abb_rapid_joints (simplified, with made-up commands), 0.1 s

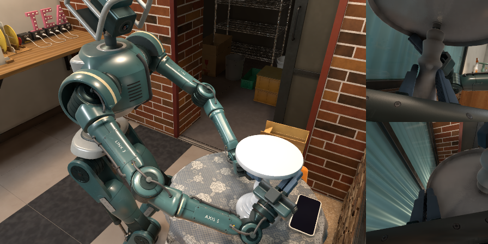R joints 55 29 -62 37 22 68 53, 677 -218 992, 52 67 53, -81 58 7, 3. L joints 61 -3 -102 42 -115 -50 11, 596 -167 919, 46 -81 36, -87 -50 0, 33. Torso joints 364. Base. Camera 542 -892 1562, -23 81 -54, 96 27 -1
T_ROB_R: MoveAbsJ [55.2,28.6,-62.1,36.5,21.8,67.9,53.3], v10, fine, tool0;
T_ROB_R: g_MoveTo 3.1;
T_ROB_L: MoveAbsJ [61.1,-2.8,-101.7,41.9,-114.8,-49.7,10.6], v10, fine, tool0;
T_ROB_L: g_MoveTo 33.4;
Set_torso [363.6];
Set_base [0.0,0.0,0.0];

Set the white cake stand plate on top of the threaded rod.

T_ROB_R: MoveAbsJ [52.7,31.2,-60.2,42.9,23.3,63.2,49.5], v300, fine, tool0;
T_ROB_R: g_MoveTo 0.0;
T_ROB_L: MoveAbsJ [61.1,-2.7,-101.7,42.0,-114.7,-49.5,10.5], v10, fine, tool0;
T_ROB_L: g_MoveTo 23.7;
Set_base [-0.1,0.0,0.0];
